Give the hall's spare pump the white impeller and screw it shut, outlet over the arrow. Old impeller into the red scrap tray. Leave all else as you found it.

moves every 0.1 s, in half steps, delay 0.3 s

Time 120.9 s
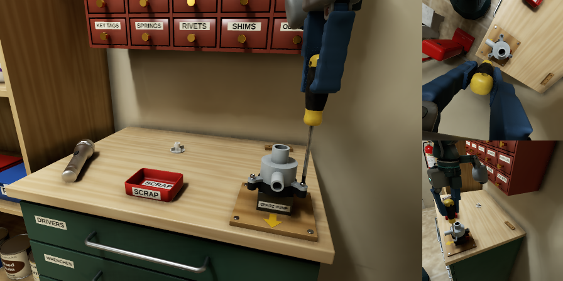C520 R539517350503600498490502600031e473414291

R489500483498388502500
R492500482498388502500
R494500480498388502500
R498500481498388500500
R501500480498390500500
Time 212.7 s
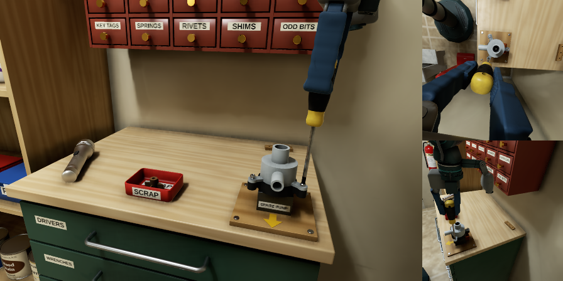C520 R542517349494600502556502583031e478418290

R503500480498612498500
R499500479498612500500
R496500481498608500500
R495500487498592502500
R495500493498568502500
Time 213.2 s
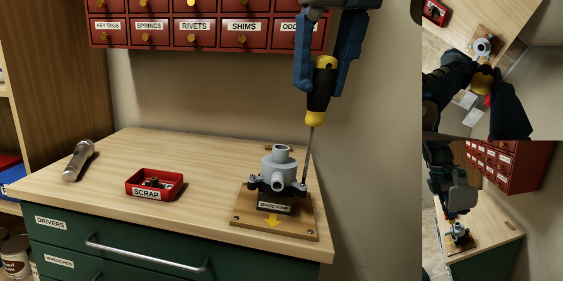C520 R543517345499600507600501494031e476414287

R497500495498538502500
R497500497
hold
hold
hold
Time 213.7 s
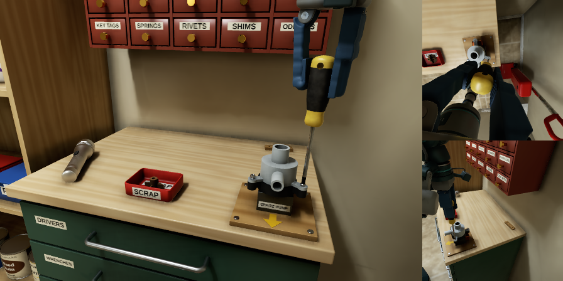C520 R543517344502600505578502437031e474412285

R498490498
R498484500500492500500
R499482504500454498500
R500490508500412498500
R501496513502392500500
R499498514502390500500
R495496511502390500500
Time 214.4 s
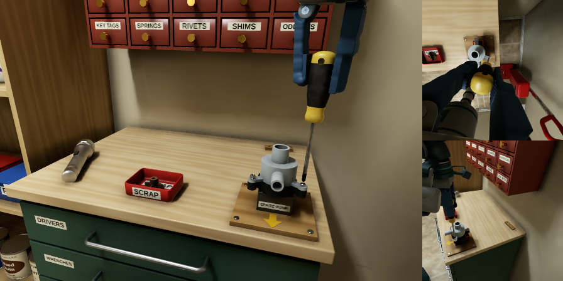C520 R543515344502600505585501448031e474412285

R491494510502388500500
R490496510502388498500
R486498509502388498500
R484496507500390500500
R483496502500390500500
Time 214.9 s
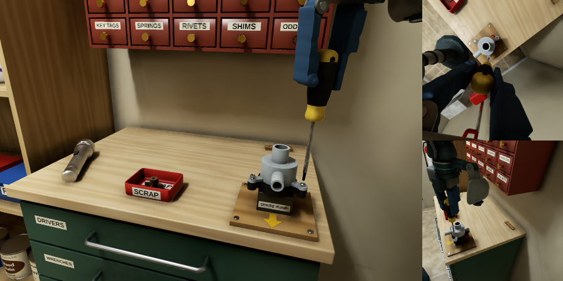C520 R543515348496600504590502544031e477415288

R484498498500388500500
R481498494500388500500
R481496492500388500500
R484494490500388502500
R487496487500388502500
